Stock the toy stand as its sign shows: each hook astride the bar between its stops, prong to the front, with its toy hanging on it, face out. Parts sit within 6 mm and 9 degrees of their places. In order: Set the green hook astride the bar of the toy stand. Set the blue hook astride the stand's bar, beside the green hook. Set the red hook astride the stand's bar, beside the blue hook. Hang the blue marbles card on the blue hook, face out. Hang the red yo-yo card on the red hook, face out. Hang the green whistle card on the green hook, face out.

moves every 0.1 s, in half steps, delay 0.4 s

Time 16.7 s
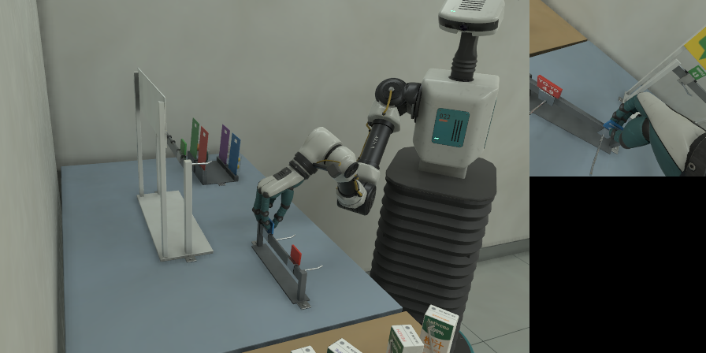C521 R510627497487599495408487464003t515537625i524555626m506555626r490540566l478539560e576633557

R502484500i497491496m499491496r500500497l501501497
R504472502r500500497
R504460502t502517493r500500497l500500498
R506442502r500501497l500500498
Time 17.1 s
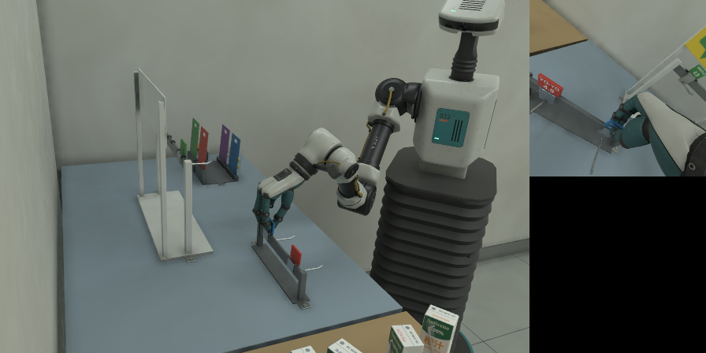C521 R511627497488599495408487463000t515539624i524554625m506554624r490540564l479539558e576633558

R502426504
R488424518500498502500r500501497l500501498
R468430536500498504500
R447436553500498506500
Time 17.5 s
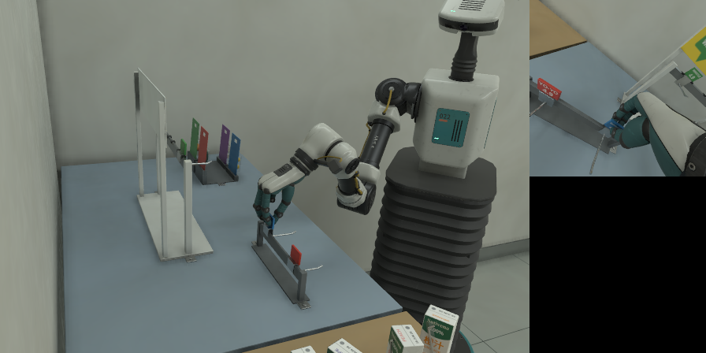C521 R511623497488599495408487463000t515539624i523554625m505554625r490540560l479540555e575631556

R435438563500500506500r500501499l500501499
R429442569502500506500
R427444569502500506500
R427446569504500506500r499501499l500500499
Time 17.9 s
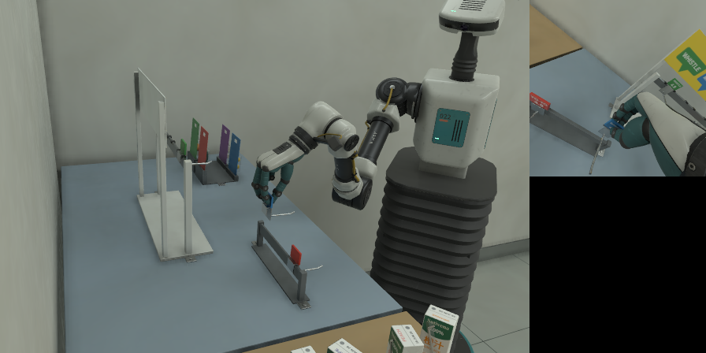C521 R508610500486599495408485463000t515539624i523554625m505554625r490541557l478541552e569625553

R427446567
R425442563504500502500
R423438559502502500500
R419436551502502496500
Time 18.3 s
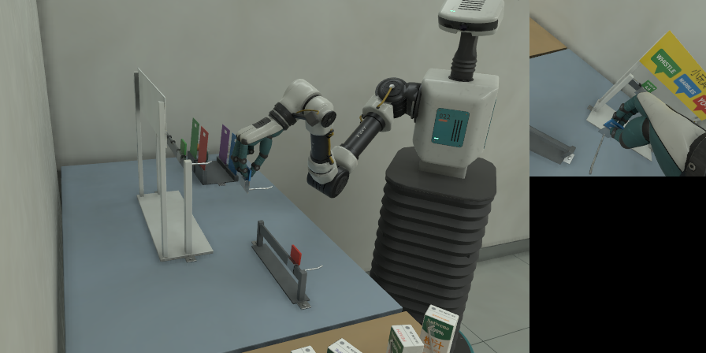C521 R494599513483598496409482462000t515539624i523554625m505554625r490542556l478542551e552619562

R415434543500502494500
R412434533500500492500
R412440529498500492500
R416452523498500492500
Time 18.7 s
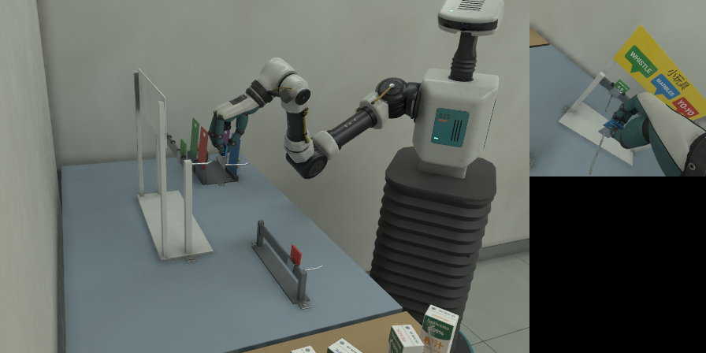C521 R478589526481598498409482462000t515539624i523554625m505554625r490543556l478542551e537609574

R424468519498500494500
R442486509498500494500
R460498502
R482502498500500500500
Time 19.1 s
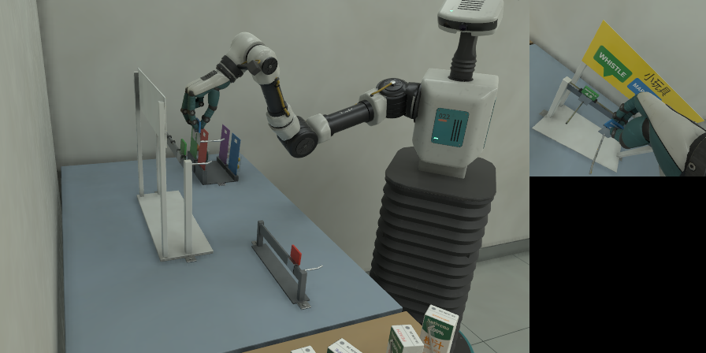C521 R461577533487599498408488463000t515539624i523554625m505554625r490543556l478542551e530593573

hold
hold
hold
R504506502500498502500
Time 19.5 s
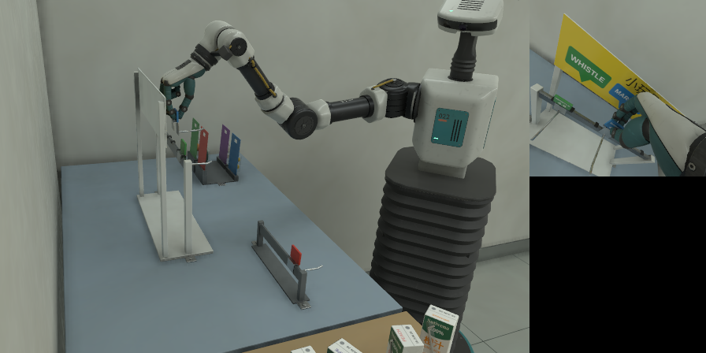C521 R448574536493600497408492463000t515539624i523554625m505554625r490543556l478542551e529580570

R506516502500494504500t501517493m500492496
R506520502500494504500
R504516500
R498506498
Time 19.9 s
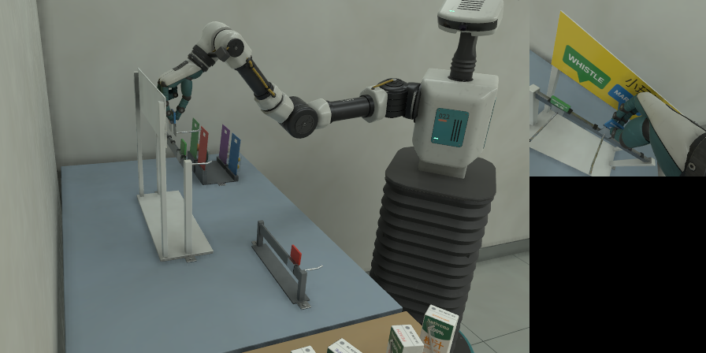C521 R447574536492600497408492463000t515539624i523554625m505554625r490543556l478542551e529579569

R494500496
R496498496
R500502500
R502508502
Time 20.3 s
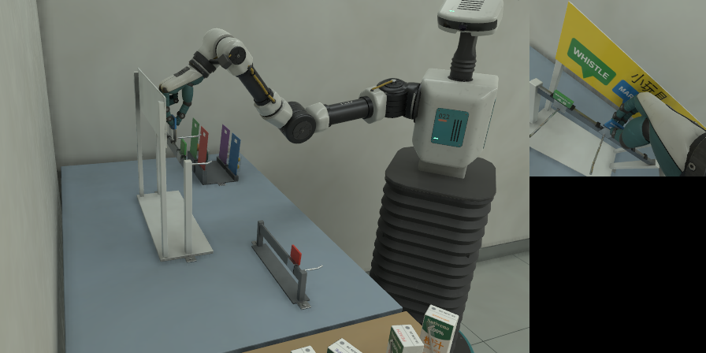C521 R447578536490599497409490460000t515539624i523554625m506554625r490543556l478542551e528584572

R504514502498500502500
R506518502498500504500
R508518504498500506500
R508516504496500508500
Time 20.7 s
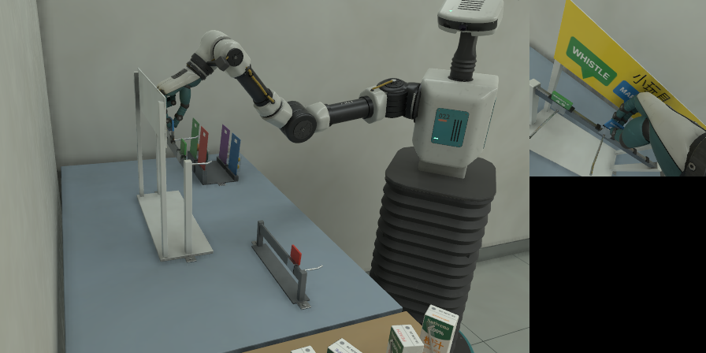C521 R446579535491600497409490460000t515539624i523554625m506554625r490543556l478542551e528583572

R508512504496500510500
hold
R506498502
hold
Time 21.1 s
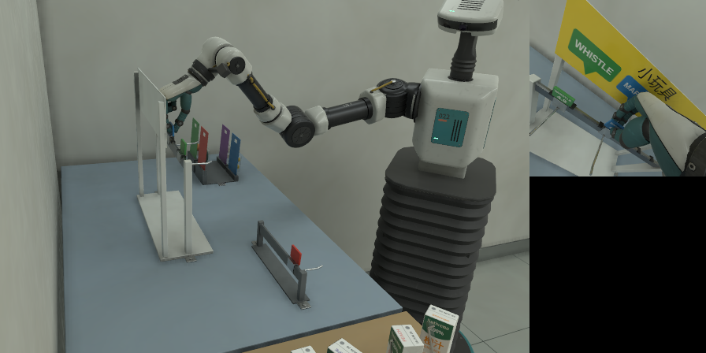C521 R446583535488599496409488460000t515539624i523554625m506554625r490543556l478542551e528588575

hold
hold
Rt500509497i499495498m500496498
Rt500499500i500499500m500499500
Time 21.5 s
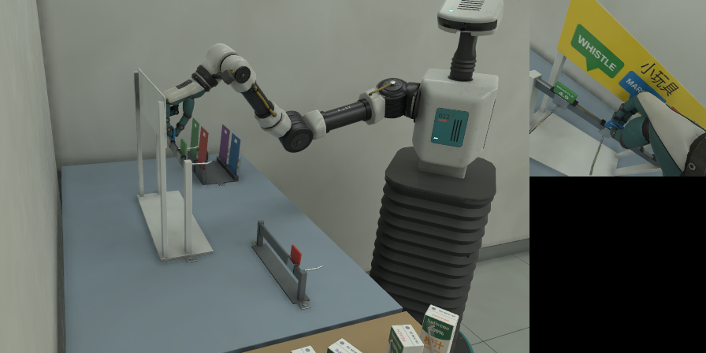C521 R446585535484599494410483460000t515539624i523554625m506554625r490543556l478542551e528593580

R506496502t500498500i500502500m500502500
Rt500496500i500504500m500504500
Rt500493500i500508500m500509500r500499502l500499501
Ri500508500m500508500r500498506l501498505
Ri501505500r500499505l501499504
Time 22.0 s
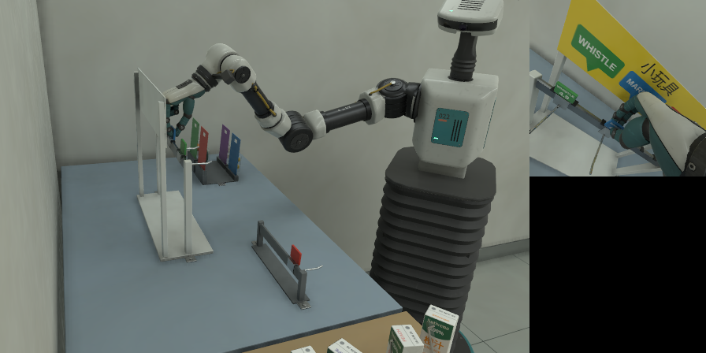C521 R446585535484599494410483460001t515538624i523554625m506554625r490543556l478542551e528593580

Rm500501500l501498504
Rr500500502l501499504
Rl501500504
R504490500r500500502
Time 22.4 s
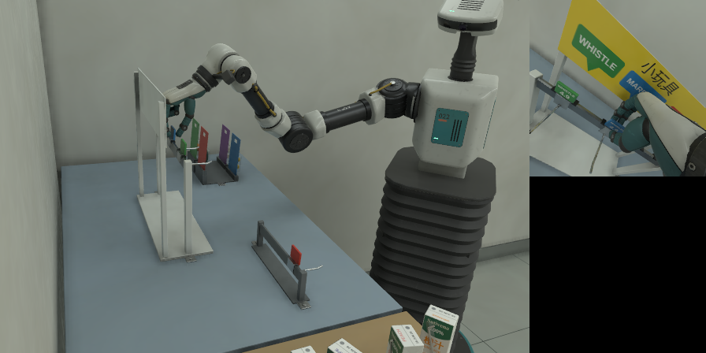C521 R447585535484599494410483460016t515531624i523562625m506562625r490541558l478540552e528593580

R504478500r500500502
R508464504r500500502l500500501
R514446508r500500502
R528444498
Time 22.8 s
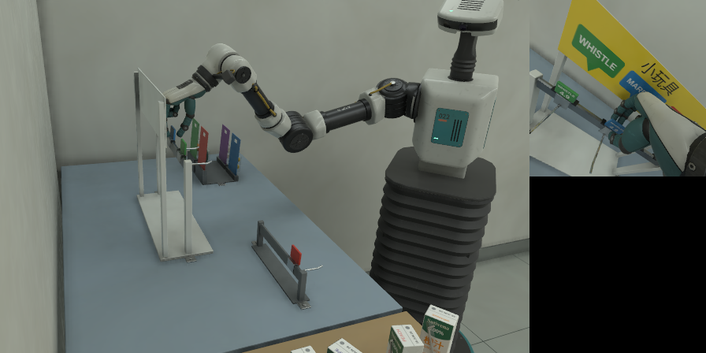C521 R447585535484599494410483460018t515530624i524564625m506563625r490541562l479539558e528593580

R546456479502502498500r500499501
R565478455504502498500
R579496437506502498500
R585514425506502496500
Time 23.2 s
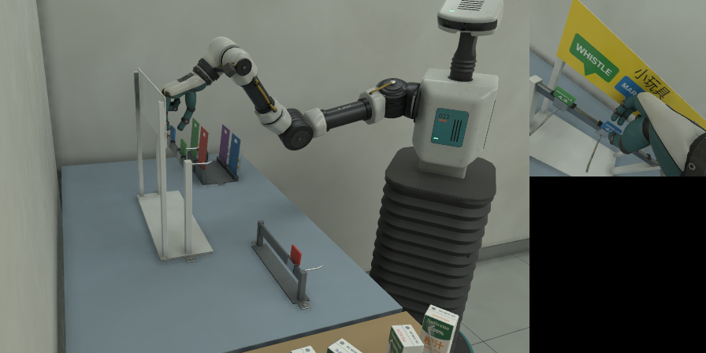C521 R448579536484599494410483460018t515530624i524564625m506563625r490541565l479539560e528590578

R587526421504502496500
R585534421502502496500
R583538423
R581542423502500498500
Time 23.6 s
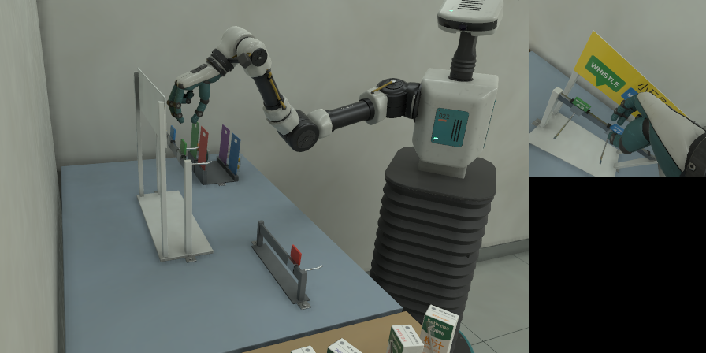C521 R459574528485599496409485461018t515530624i524564625m506563625r490540566l479539560e532590568

R581544423502500498500
R583548423
R583548425500500498500
R583548427498500498500
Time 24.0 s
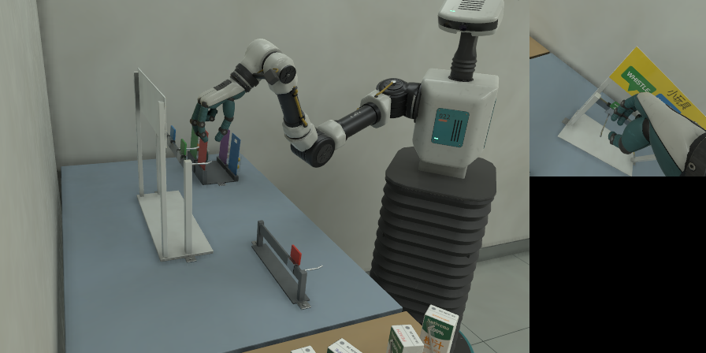C521 R475581512487599498408488462018t515530624i524564625m506563625r490540566l479539560e542597556

R581548429
R581552429498500500500
R583552429498500500500
R583554431496500500500
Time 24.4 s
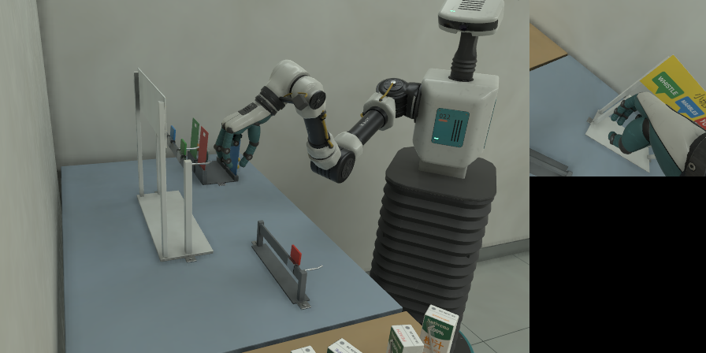C521 R491591497488599499408489462018t515530624i524564625m506563625r490540566l479539560e555604545

R581556431
R573556435496500502500
R563556443
R547550457496500502500
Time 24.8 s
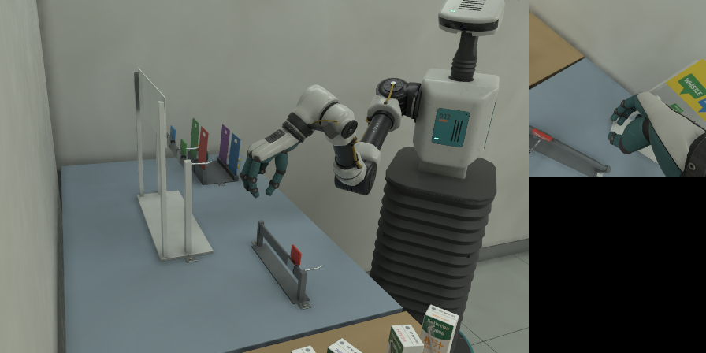C521 R506602482489599498408489462018t515530624i524564625m506563625r490540566l479539560e570610539

R530540470
R516524484498500502500
R508510494
R504500500
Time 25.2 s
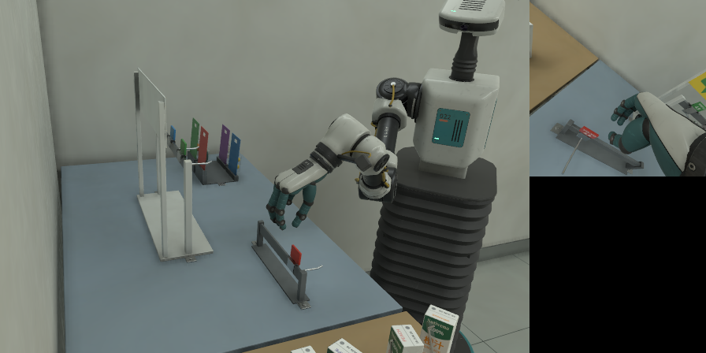C521 R520613469488599496408487462018t515530624i524564625m506563625r490540566l479539560e584613535

hold
hold
R502506502t500503500i500496500m500496500
R500518502500502500500
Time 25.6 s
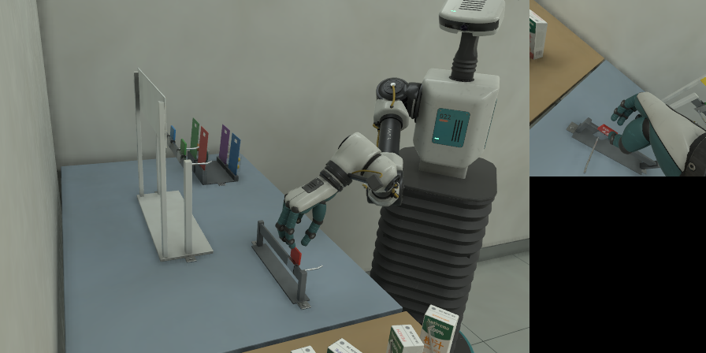C521 R524620464487599495408486463018t515530624i524564625m506563625r490540566l479539560e588615536

R500528500t500503500i500496500m500496500
R500528500t500503500i500495500m500496500
R500522500m500496500
R500510502t500503500i500495500m500496500
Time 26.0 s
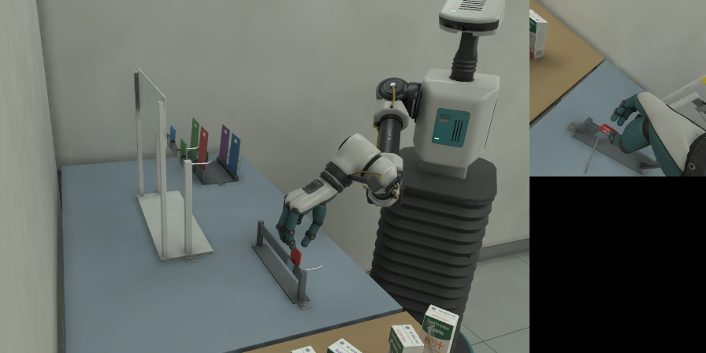C521 R524621464487599495408486463015t515531624i524562625m506561625r490540566l479539560e589616536

R502502502t500503500i500495500m500496500
Rt500503500i500495500m500496500
R504494500t500499500i499498500m501500500
R504488500t501507498i498497498m500498498r500500499l500500499
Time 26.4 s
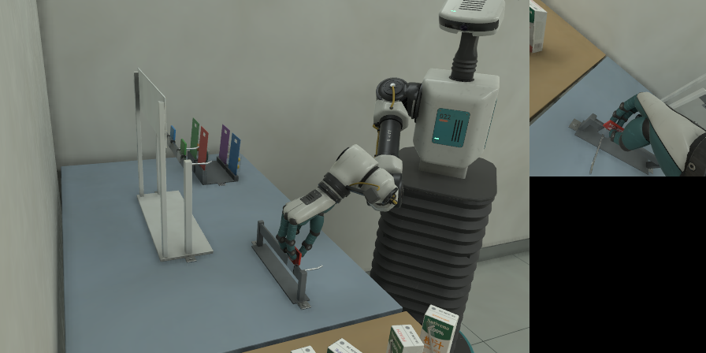C521 R524626464487599495408486463006t515535624i524556625m506556625r490540566l479539560e589618537

R504474502t502514495i498494497m499494497r500500497l500500497
R506458502t502519493i498491496m499492496l501500497
R506440502r500500497
R504428506i498490497m500492496r500500497l501501498
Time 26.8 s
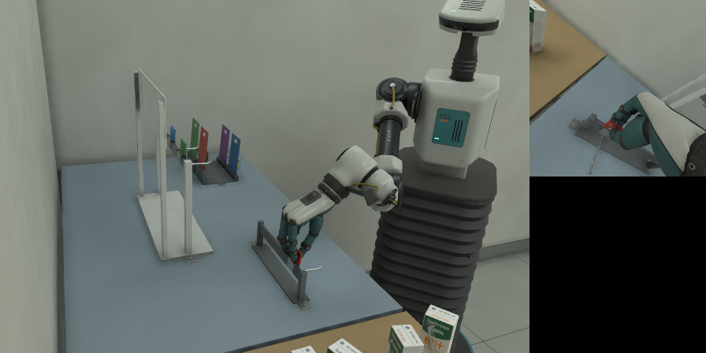C521 R524627464487599495408486463003t515535624i524553626m507554625r490540566l479539560e589618538

R486424530498498498500l501501498
R465430556494496496500i498491496r500500497l500500498
R445438579494494496500l500500498
R439446587494494498500r500501497l500500498
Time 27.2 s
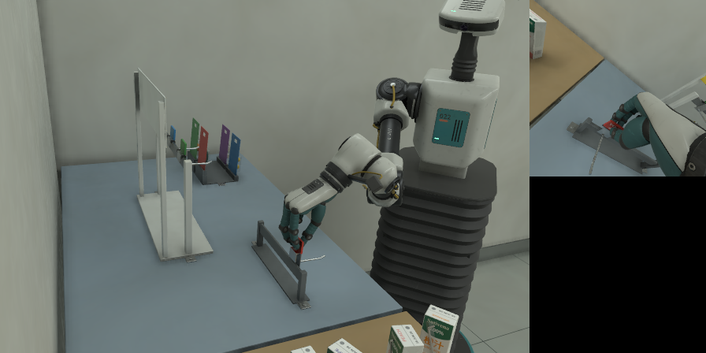C521 R524618465487599495408486463000t515538623i524553625m506553625r490540562l479539557e588615536

R437452589494496498500
R437456591494496500500r500501498l500501498
R435460591496496500500
R435460591496496502500
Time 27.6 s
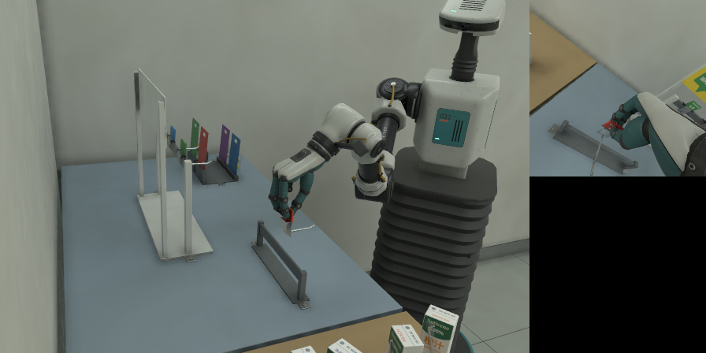C521 R517606476489599491409487461000t515538624i524552625m507553625r490540559l479540554e581614537

R435458591r500502499l500501499
R435458591498498502500
R437458591498500502500
R437456589
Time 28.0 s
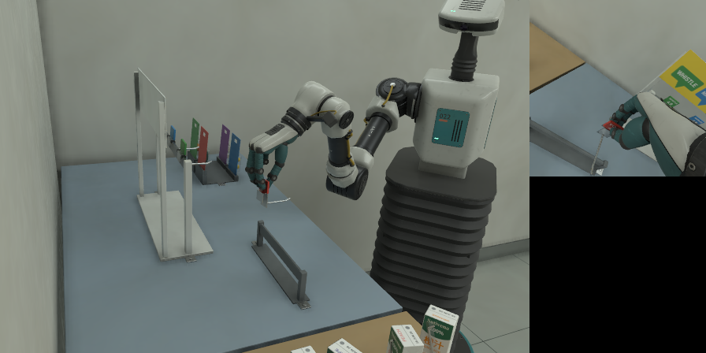C521 R503598494490599487410486459000t515538624i524552625m507553625r490541557l478541552e565616546

R437452587
R437448585502500500500
R433448581504502500500
R429450579504504500500
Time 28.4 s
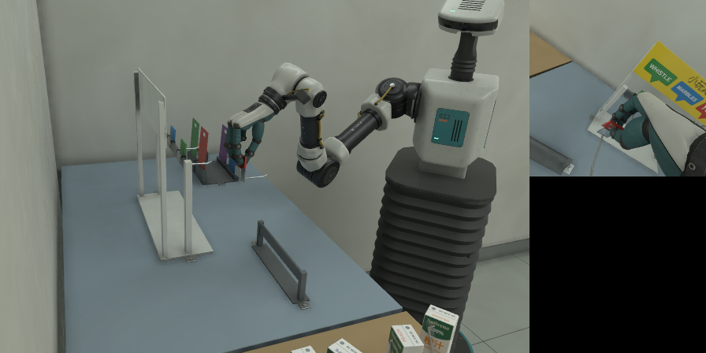C521 R490590512489598485410484459000t515538624i524552625m507553625r490543556l478542551e546613563

R423456575504504498500
R419460575504504498500
R417468575506502498500
R415472577506504500500
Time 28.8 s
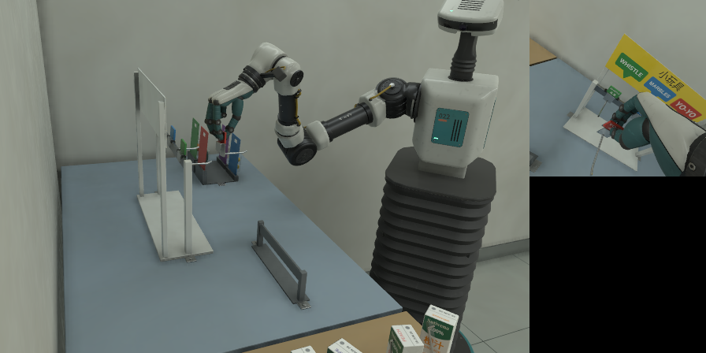C521 R476581528489599487410485459000t515538624i524552625m507553625r490543556l478542551e532604581

R415478575506504500500
R417482573506504500500
R421488565506502498500
R429496553506502498500
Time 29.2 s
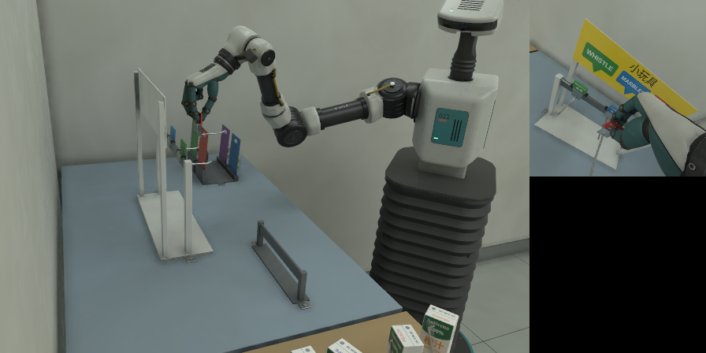C521 R460575544491599491409488460000t515538624i524552625m507553625r490543556l478542551e525593591

R448504537
R464506524504502502500
R484502512
hold
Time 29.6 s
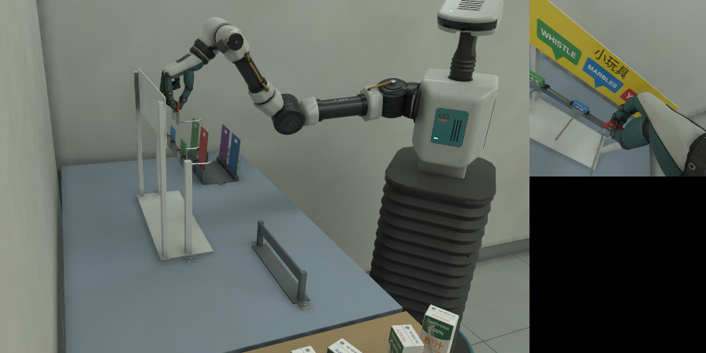C521 R443572558493600494408491462000t515538624i524552625m507553625r490543556l478542551e523583591

R504496500
hold
hold
R504506500504504502500
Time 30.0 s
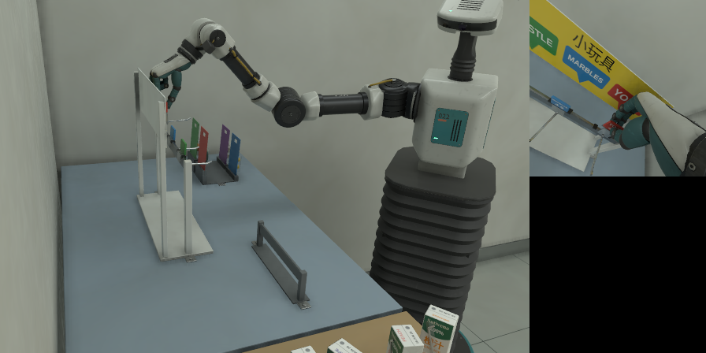C521 R436574562493600496408492462000t515538624i524552625m507553625r490543556l478542551e523576587

R504514500504508504500
R504518498504508504500
R504514500
R500506500
R494500498
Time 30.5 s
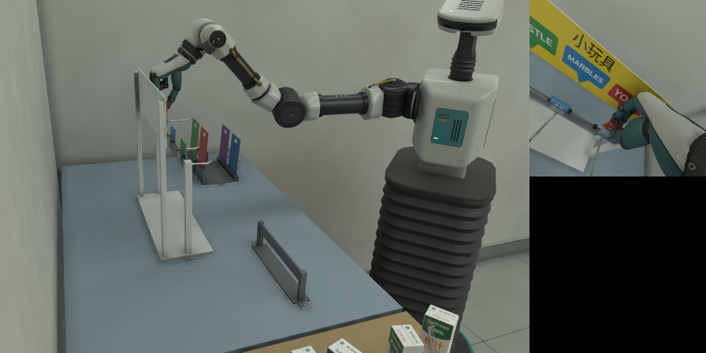C521 R436574562492600497407492463000t515538624i524552625m507553625r490543556l478542551e523577587

R496498498
R500502498
R504508502t503517493i498492497m499491495
R504514504498500502500
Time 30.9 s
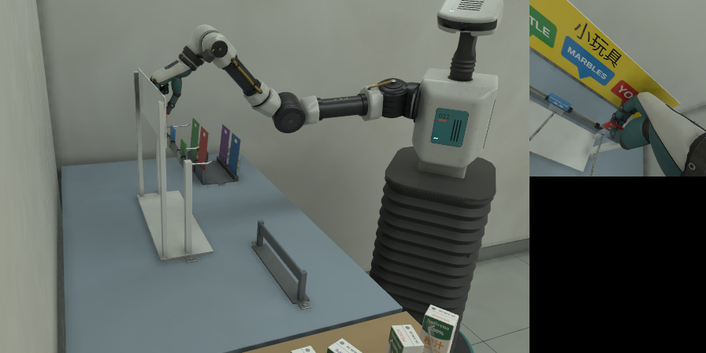C521 R436578562490600500406491466000t515538624i524552625m507553625r490543556l478542551e523581589

R506518504498500506500
R508520504498500508500
R508516504496500508500
R510510504496500508500
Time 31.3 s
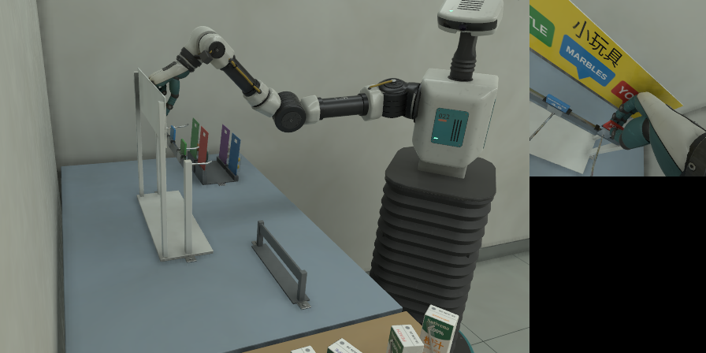C521 R434579561490600500406491466000t515538623i524552625m507553625r490543556l478542551e523581588

R508504502
hold
hold
hold
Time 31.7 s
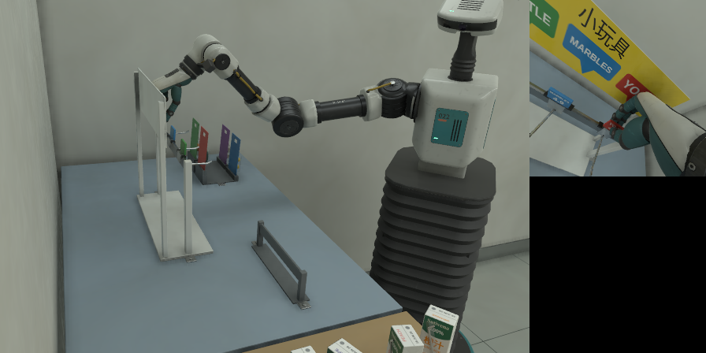C521 R435583562486599498407486467000t516538623i524553625m507553625r490543556l478542551e523587597

hold
R506496502t501508498i499496499m499495498
Rt500499500i500499500m500499500
Rt500498500i500502500m500502500
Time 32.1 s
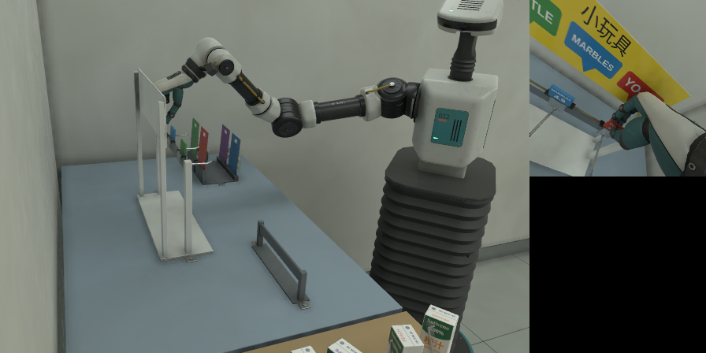C521 R435584562484599497407484467000t516538623i524553625m507553625r490543556l478542551e523588601

Rt500496500i500505500m500504500
Rt500493500i501509499m500509499r500499502l500499501
Ri500509500m500509500r500497503l501497503
Rt500497500m499505500r500498506l500499504
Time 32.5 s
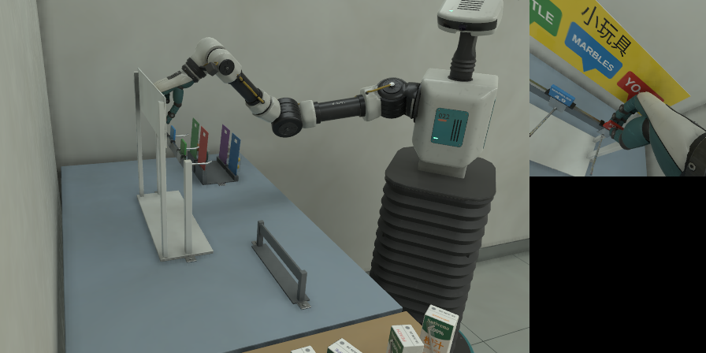C521 R435584562484599497407484467001t515537624i524553626m507554625r490543556l478542551e523588601

Ri499502500r500499504l500499503
Rt500500501r500500503l500501504
Rr500500502l501499504
R506490502r500500502l501499504
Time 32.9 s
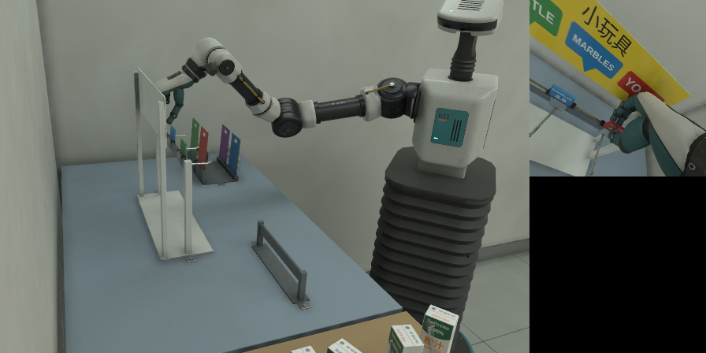C521 R436584562484599497407484467016t515531624i525561625m507562625r490541558l478540552e523588601

R506478502r500500502
R508462504r500500502
R514448506r500500502
R522442504500496500500
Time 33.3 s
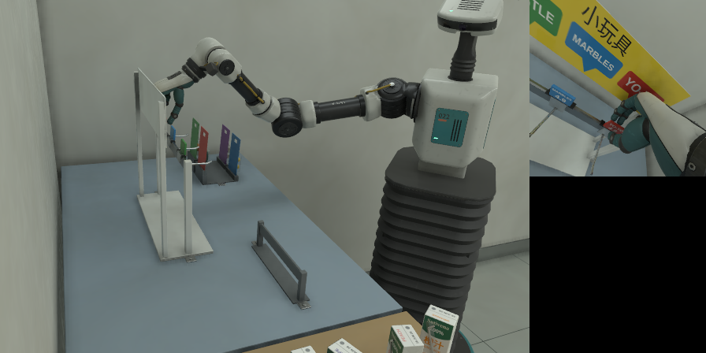C521 R436584562484599497407484467019t515530624i524563625m506564625r490540563l478540557e523588601

R530448494500490502500
R540458476500486502500
R553468457500482500500
R561476439502478498500
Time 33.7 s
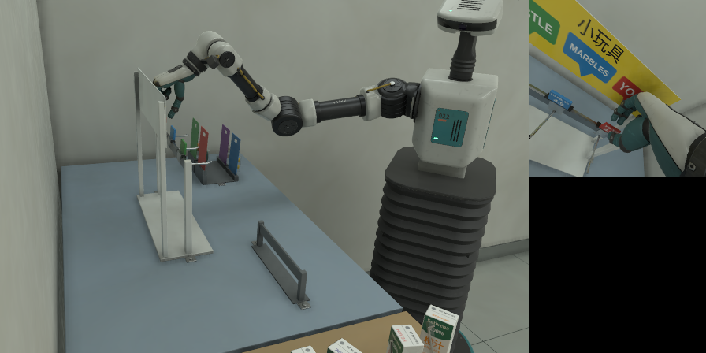C521 R436579562484599497407484467018t515530625i524563625m506564625r490540565l479539560e523586598

R567482427502478498500
R569488423500478500500
R569492425500478500500
R563496433500480498500
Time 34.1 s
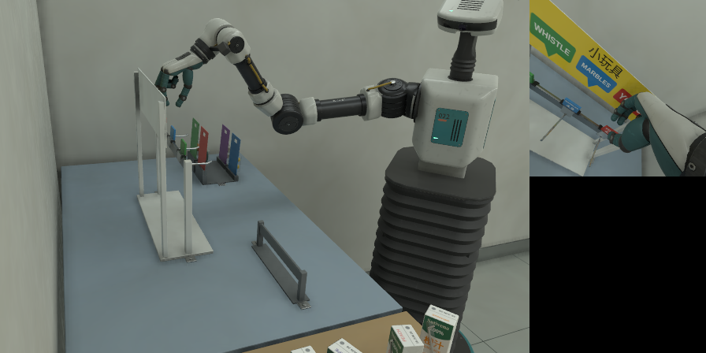C521 R443570558484599496410483459018t515530625i524563625m506564625r490540566l479539560e523584594

R557496439500482498500
R547496453500486498500
R534496466500490500500
R520496480500494500500
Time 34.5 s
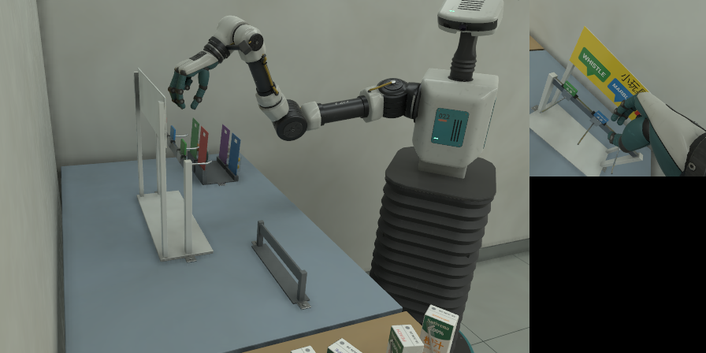C521 R456568543485599494418484446018t515530625i524563625m506564625r490540566l479539560e525587586

R510496492
hold
hold
hold
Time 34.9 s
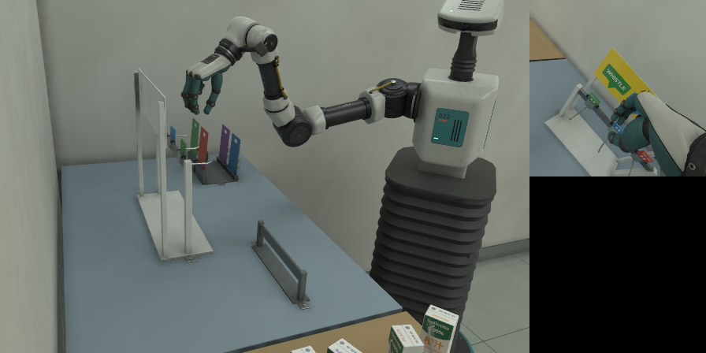C521 R465568533486599493423485437018t515530625i524563625m506564625r490540566l479539560e527589579

B500500493
B500500482
B500500468
B499500456
B499500445
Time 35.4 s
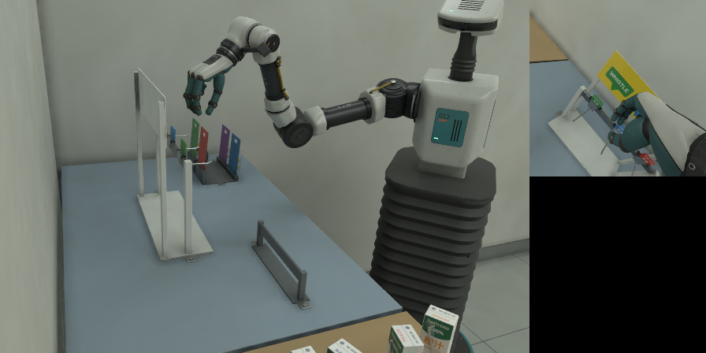C521 R466568531486599493424485436018t515530625i524563625m506564625r490540566l479539560e527589578

B499499436
B500499430
B500500425
B499500423
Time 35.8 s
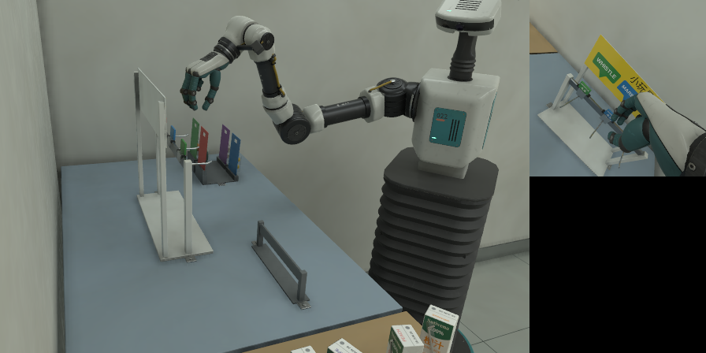C521 R461569547486599494419485443018t515530625i524563625m506564625r490540566l479539560e527589588

B499500423
B499500427
B500500431
B500499439
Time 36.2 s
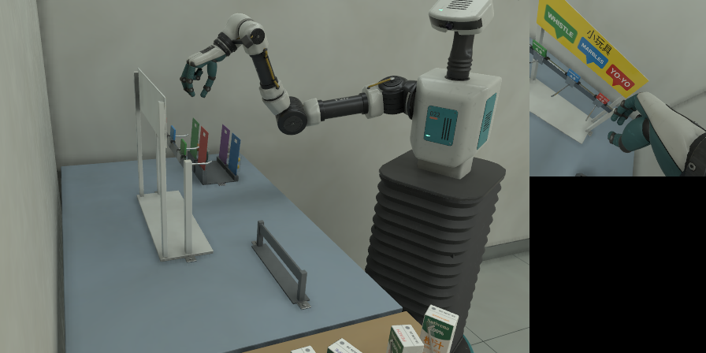C521 R456569587485599497409485461018t515530625i524563625m506564625r490540566l479539560e528589614

B500499449
B499500460
B499500472
B500500485
